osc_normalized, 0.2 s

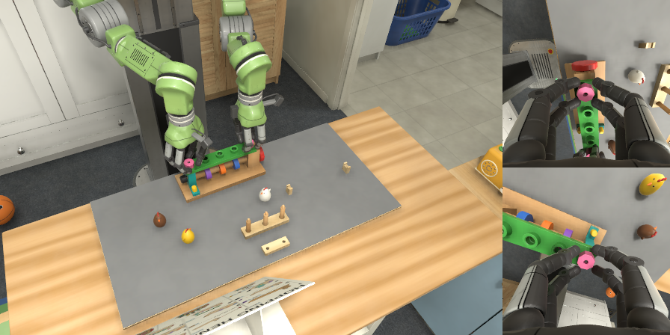R 450 -89 112, 0 0 -100, 41 -91 0, 17, tips 18 -16 146, 18 17 146, -18 16 146, -18 -17 146. L 447 86 111, 0 0 -100, 100 -9 0, 17, tips 18 16 147, 18 -17 146, -18 -16 146, -18 16 147. Base. Camera 1131 -249 869, -59 30 -75, 43 90 2

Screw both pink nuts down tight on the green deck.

[-0.005, 0.000, 0.034, 0.000, 0.001, 0.028, 0.73, 0.000, 0.000, 0.000, 0.000, 0.000, 0.000, 0.000, 0.000, 0.000, 0.000, 0.000, 0.000, -0.009, 0.000, 0.037, 0.000, 0.001, 0.021, 0.73, 0.000, 0.000, 0.000, 0.000, 0.000, 0.000, 0.000, 0.000, 0.000, 0.000, 0.000, 0.000, 0.000, 0.000, 0.000]
